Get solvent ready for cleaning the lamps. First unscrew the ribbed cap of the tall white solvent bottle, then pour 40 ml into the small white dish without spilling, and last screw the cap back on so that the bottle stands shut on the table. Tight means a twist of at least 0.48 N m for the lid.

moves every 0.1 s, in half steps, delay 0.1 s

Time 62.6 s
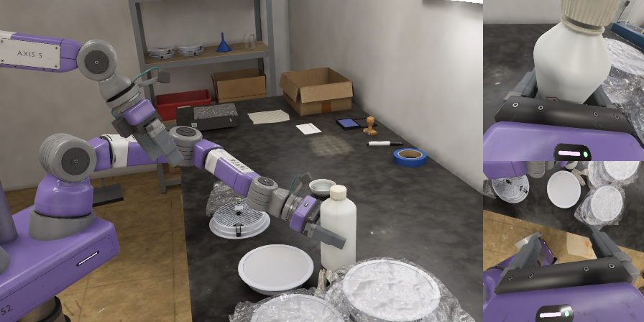C524 R456590464540591507555482419094e360527442 L552654480585530456454499411080e450619557

hold
hold
L500500500500500500514
hold
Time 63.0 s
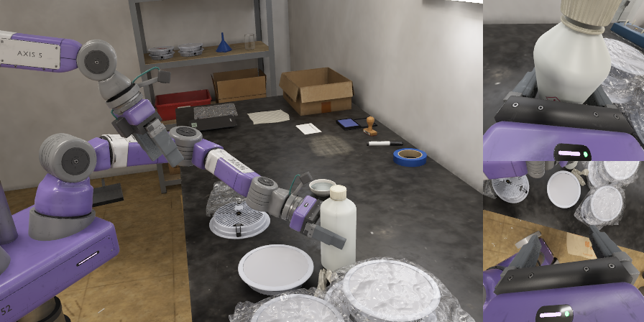C524 R456590464540591507555482419094e360527442 L552654480585530456454499411080e450619557

hold
hold
hold
hold
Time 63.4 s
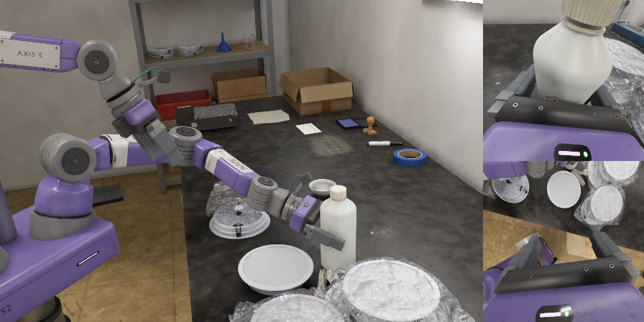C524 R456590464540591507555482419094e360527442 L552654480585530456454499411094e450619557

L496500502
L488502507
L476498515499498502500e488486521
L458490523e481466535
